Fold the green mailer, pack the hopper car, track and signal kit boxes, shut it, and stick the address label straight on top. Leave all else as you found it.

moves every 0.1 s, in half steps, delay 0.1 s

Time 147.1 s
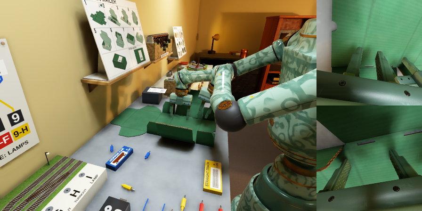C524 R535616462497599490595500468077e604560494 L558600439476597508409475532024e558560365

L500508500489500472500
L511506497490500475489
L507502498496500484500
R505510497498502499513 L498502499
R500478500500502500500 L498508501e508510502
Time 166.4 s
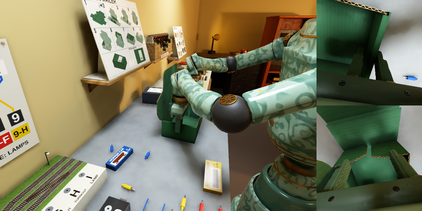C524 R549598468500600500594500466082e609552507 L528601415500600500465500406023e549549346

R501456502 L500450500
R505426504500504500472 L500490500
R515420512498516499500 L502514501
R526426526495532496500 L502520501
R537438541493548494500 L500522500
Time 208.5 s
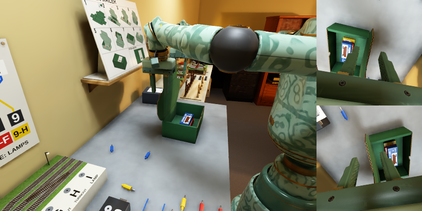C524 R534563483498599488593498465033e602523511 L508562412506599511407501536032e543512346

R500554500500494500489 L501556502500502500489
R502536501 L502534499
R502514501499500502478 L502514499499500502478
R502502499
L502502499500500500500
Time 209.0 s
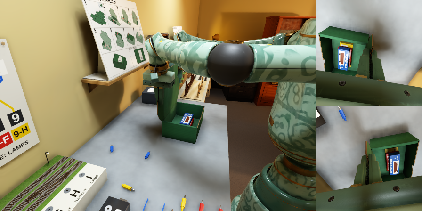C524 R534573483497599488595499469002e603532511 L508572413505599511407501538003e543519346

L500502500
R501500498500502500500 L500502500500496500500
R507500498500514500500 L507502498500484500500
R512502495500530500500 L511502497500470500500
R517502490500544500500 L518502496500456500500
R520502487500554500500 L524504496502446501500
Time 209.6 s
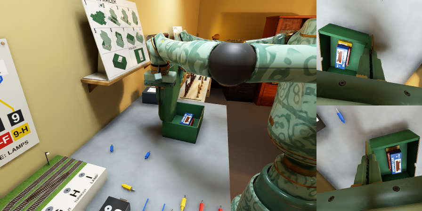C524 R535573483495599489591500458002e605531512 L509572412504599511404500527002e543518344

R521504483500560500500 L525504499501440502500
R522504481500562500500 L527506501501438502500
R520506479500564500500 L528506503503438503500
R519506476499562502500 L529506506503438503500e502474492
R517506476499562504500 L528506510505438504500
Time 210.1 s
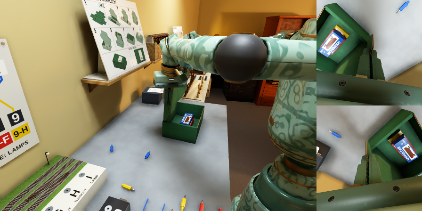C524 R540573478487599494556503418002e609529517 L515572412494599513403498474002e543514338

R514508473497564503500 L528506512505438504500
R512508472496564505500 L527508514507438506500
R510510472496562507500 L527508516509440506500
R507510473496560507500 L526508518509442505500
R505510474495556509500 L524508519509444505500
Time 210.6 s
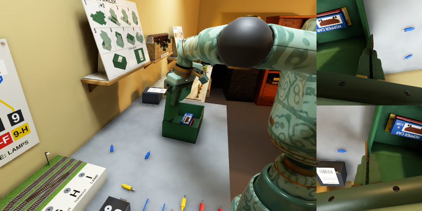C524 R544574472478597504501504400002e610526518 L522573414481597512433496426002e544508338

R504510476495550509500 L519508520511450505500
R503512480495544511500 L518510517511458507500
R512518485501526521500e502516501 L521516508512476518500
R522526487508510531500e514532510 L527524499514492531500
R528534489514502539500 L531532494516500542500
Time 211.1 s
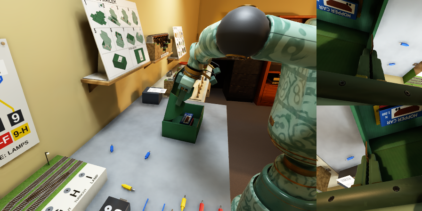C524 R545576466467594514461500408002e608525516 L527576417467594511469501405002e544504342

R528538489516500542500 L531536492517502544500
R526540488515498543500 L529538493517502544500
R521538491514498541500 L524536494518502542500e494566515
R517530492512500532500 L519528499514502533500e496578505
R512522493508500523500 L513520499510502523500e501574498
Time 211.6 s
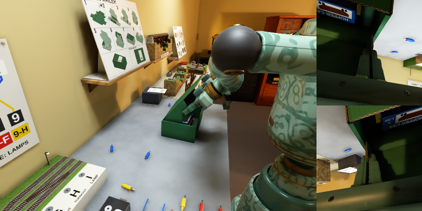C524 R552585464434571526461497408002e612538517 L534585415433571524469503405002e543514343

R505512495505498514500 L508510500507500514500e501546496
hold
R501500498
L501500502500502500500
hold
hold
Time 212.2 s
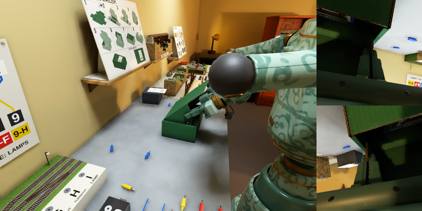C524 R553589463427562529461497408002e613543516 L535588414426562527468504405002e543524343

R504496495500500500522
R510490492
R528474489
R548460482501496496490
R557448472510484480500e483476495
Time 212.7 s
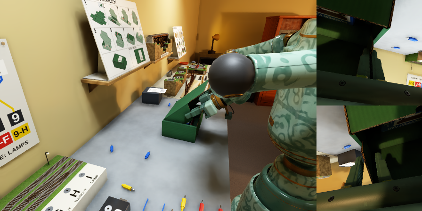C524 R558585461427562529461497408022e613543516 L535588415426562527468504405002e543524343

R556440461519468462500e461442490
R545430448521460452500
R535422439522456450500
R515420436523452454500
R493422440525448461500
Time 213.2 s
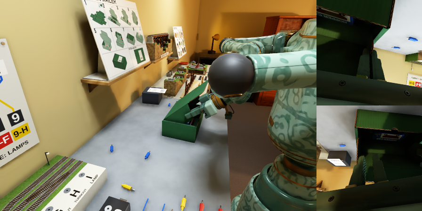C524 R569567449445581520495520402014e603527511 L535588415426562527468503405002e543524343

R461436454526448474500e467466454
R439456471523454485500e476506465
R454478487514472493500
hold
hold
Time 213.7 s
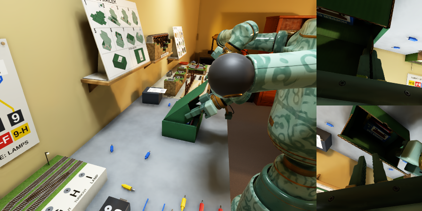C524 R560555440454587517534535413014e595519502 L535588415426562527468503405002e543524343

hold
R495512503
R492524506
R497522503
R504512499 L502498501500500500522
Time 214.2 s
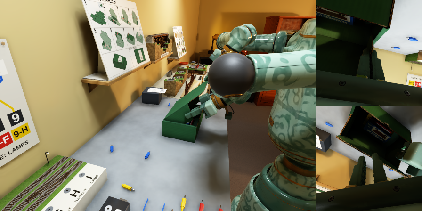C524 R559559441454587517534535413014e595521502 L535588415426562527468503405002e543524343

R507506498 L504496499
L511490497e503514490
L528476489e503522482
L541462478499500498490e501504482
L523456452492502485500e502462449
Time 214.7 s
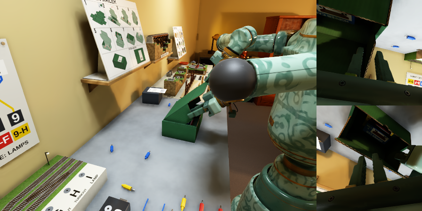C524 R560560440453587517534535413014e595523502 L539584413426562527468503405024e544527341

L489456433481504472500
L454452442476504458500
L433446471478502451519
L429440508480500445500
L438446539481498447535
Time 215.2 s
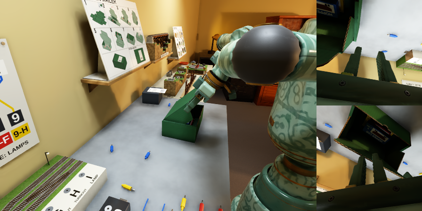C524 R560560440453587517534535413014e595523502 L531572402452586517465499406033e546511324

L440472577484500452500
L441508602486500459540
L450544609490500468538
L459566607491500479500
L475584593495500488500
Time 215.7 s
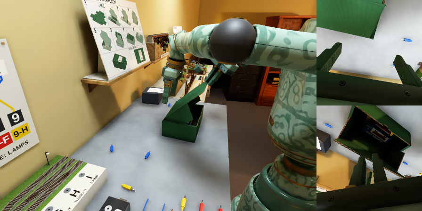C524 R560560440453587517534535413014e595522502 L516572425488599505465501406104e544508350

L491592578497500495500
L502594554497500495500
L508588531497500495500
R505508497501500502500 L509566513499500498500
R512520495501500504500 L510544501
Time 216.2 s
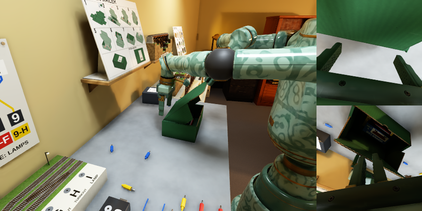C524 R560560441453587517533536413014e595522502 L514595441497600502465500406104e550525377

R516532494502500507500 L507522496
R518540495502500507500e500532494
R512548495504500509500e500544494
R507556498503500511500e504552493
R496564501505500514500e509564496
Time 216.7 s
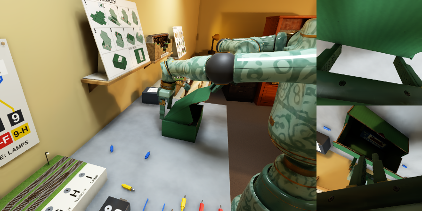C524 R565569439447583520531540414013e595527500 L515598441495600502466500406104e551529378

R489570503503500511500e517576498
R484564504499500502500e524572502
R481556507497500495500
R481546507495500486500 L505502497
R481538507492500477500
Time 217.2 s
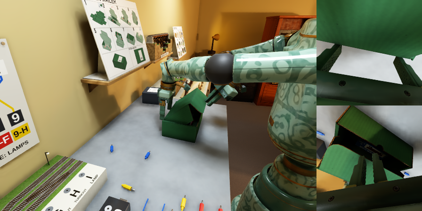C524 R562585440446581520530541414014e599544500 L515598441496600502466501406104e551529377

R484528506488498468500
R489520503483498462500
R498518501485500465500
R504522499489500472500
R507526498494500484500
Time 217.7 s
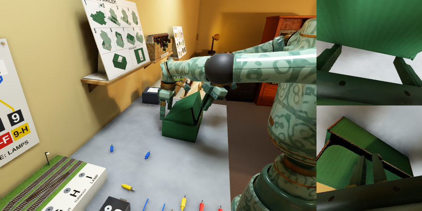C524 R559592441471595510539522411014e602546502 L515598441496600502466501406104e550529377

R509526496
R507516498
hold
hold
R511500497 L498470499499500502500
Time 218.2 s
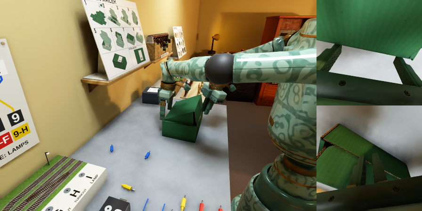C524 R560596440476597509540518410014e603549502 L515598441496600502466501406104e551529377

R527496499 L498438499501500504500
R552482531e525490538 L521416493501500504500
R565470567502500501525e550482569 L551418481499500502473
R540462596503498503500 L574432479
R503462613506494508500 L588456482500500500500
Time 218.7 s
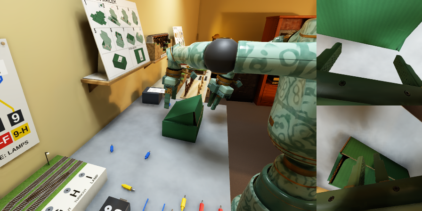C524 R571592449475596509540519410034e608547510 L522581439493600503466500406104e547519370

R472472617516484519500 L584492488
R456486617525474532500 L573524491
R442500613531470538500 L552544491
R431506610537470539500 L536550491e499518498
R424502604540474538500 L521552493
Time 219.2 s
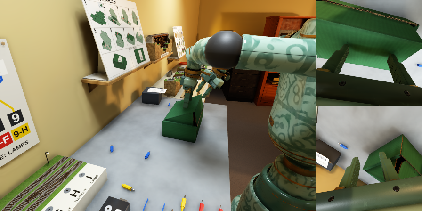C524 R561588480451585519549545425039e630546526 L540584436493600503466500406077e545515364

R421496601540474538500 L516558494
R423490593542476536500 L509550496
R426488588544478535500 L505538497
R433490579544480535500 L502520499
R441490571547482533500e508504500
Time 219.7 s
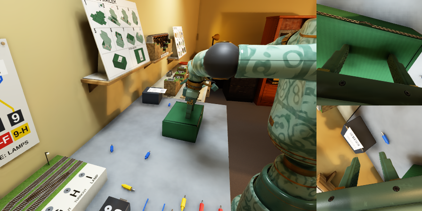C524 R541587505423556532542581460039e641547530 L543596435493600503466500406077e545521364

R448492562549486534500e501510496
R457492552545488531500
R476496529528492520500
hold
L501500498
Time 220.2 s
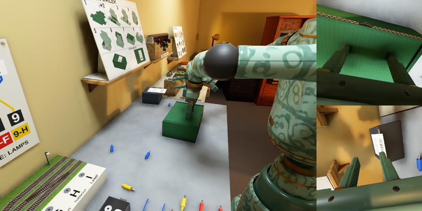C524 R530585518410524537524597495039e641549529 L543596435493600503466500406077e545521364

hold
hold
hold
R501500498
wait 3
R489520501501502502500 L491462495500494500460
R476544504502502507500 L476426487500486500460
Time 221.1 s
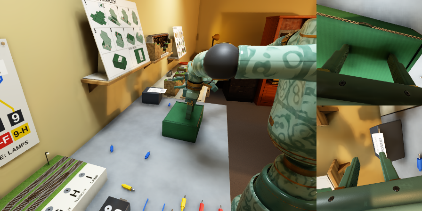C524 R530585518410523537523597495039e641549529 L543596435494600502466500406073e545522364

R470552504502502509500 L450422478498482499460
R469548506502500509500 L429440470499482498463
R462532508 L418452465501482498500
R456518509501500502500 L417456463500482500500
R462506508 L419456463498482499500
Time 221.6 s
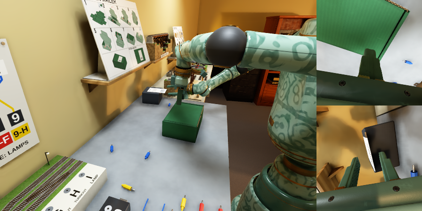C524 R520597520409517538517598497039e634558522 L526579428494600502482501402000e544512358

R476502506500502500477 L424460467498482499500
R489500503 L435466472500484500500
R496500501 L446472477500484500500
L469482485
hold
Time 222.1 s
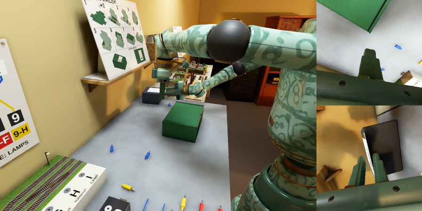C524 R516598521409517539517598497016e629559518 L508570420495600500497500400000e544509356

hold
R502498499500500500484
hold
hold
L500500500
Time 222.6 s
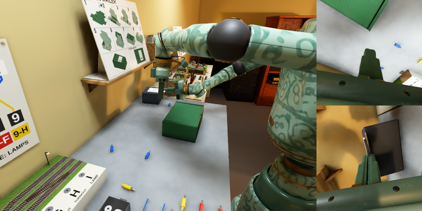C524 R516597521409517539517599497000e629559518 L508569420495600500497500400000e544509356

hold
R500502500
hold
R502500501 L500498500500498500500
hold
R502492499e498490508
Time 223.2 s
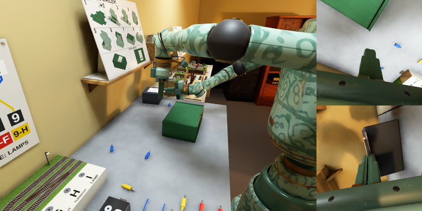C524 R516597521409517539517599497000e629559518 L508569420495600500498500400000e544509357

R504484499
R507470498
R507452498 L502498499
R511436497
R516432494500498500500
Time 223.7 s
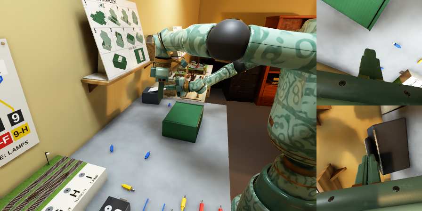C524 R517591521409517539517598497000e631555522 L508569420495600500498500400000e544509357

R513452497
hold
R500496500
hold
R506496493
